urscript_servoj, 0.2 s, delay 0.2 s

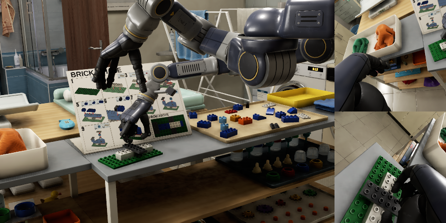R joints 4 76 -85 52 95 -54 -33, 571 100 48, -1 -2 -100, 27 96 -2, 20, tips 17 22 107, 17 71 107, 7 43 70, -10 41 61, -22 40 55. L joints -24 101 60 115 -74 -112 -83, 400 335 292, 0 0 -100, -100 0 0, 96, tips 15 12 123, 21 -106 124, 4 -106 125, -13 -107 122, -28 -104 102. Torso joints 580. Base. Camera -284 1100 487, 57 -78 -25, -81 -58 -3
servoj([0.0636, 1.3338, -1.4877, 0.9147, 1.6530, -0.9368, -0.5686]) # right
rq_move(202) # right
set_thumb([0.017, 0.022, 0.107]) # right
set_index([0.017, 0.071, 0.107]) # right
set_middle([0.007, 0.043, 0.070]) # right
set_ring([-0.010, 0.041, 0.061]) # right
set_little([-0.022, 0.040, 0.055]) # right
servoj([-0.4258, 1.7640, 1.0396, 2.0102, -1.2995, -1.9560, -1.4508]) # left
rq_move(0) # left
set_thumb([0.015, 0.012, 0.123]) # left
set_index([0.021, -0.106, 0.124]) # left
set_middle([0.004, -0.106, 0.125]) # left
set_ring([-0.013, -0.107, 0.122]) # left
set_little([-0.028, -0.104, 0.102]) # left
set_torso([0.580])
set_base([0.000, 0.000, 0.0000])

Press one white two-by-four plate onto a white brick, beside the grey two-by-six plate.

servoj([0.4136, 1.3631, -1.5906, 1.3201, 1.5498, -0.8922, -0.2899]) # right
set_thumb([0.016, 0.023, 0.106]) # right
set_index([0.017, 0.072, 0.107]) # right
set_middle([0.007, 0.044, 0.073]) # right
set_ring([-0.010, 0.041, 0.063]) # right
set_little([-0.022, 0.040, 0.057]) # right
servoj([-0.4250, 1.7631, 1.0416, 2.0103, -1.2982, -1.9551, -1.4514]) # left
